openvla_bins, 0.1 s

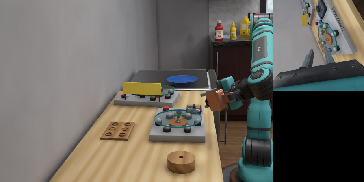R 261 33 1204, -68 24 69, 35 94 1, 33. Camera 1392, -6 -96 -28

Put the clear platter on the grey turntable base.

130 125 128 121 131 119 170
